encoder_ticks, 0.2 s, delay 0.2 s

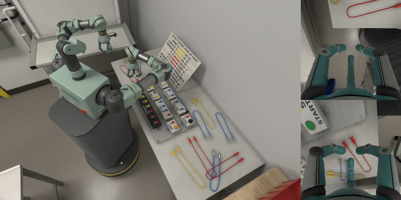R joints 86 18 -87 108 -131 113 133, 428 -19 86, 0 0 -100, -19 98 0, 28, tips 0 -22 133, 19 11 132, -19 11 132. L joints 98 51 -80 114 -125 128 -71, 437 251 205, 0 0 -100, 0 -100 0, 29, tips 0 23 147, 19 -11 147, -19 -11 147. Torso joints 326. Base. Camera -249 -639 1044, 47 32 -82, 57 -82 0
3022,2248,1056,3281,560,3335,3557,28,0,-22,133,19,11,132,-19,11,132,3163,2629,1135,3347,630,3506,1240,29,0,23,147,19,-11,147,-19,-11,147,326,0,0,2048

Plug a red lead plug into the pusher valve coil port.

2925,2244,1004,3249,485,3259,3569,29,0,-23,133,19,11,132,-19,11,132,3163,2629,1135,3347,630,3506,1240,29,0,23,147,19,-12,147,-19,-11,147,326,0,0,2048
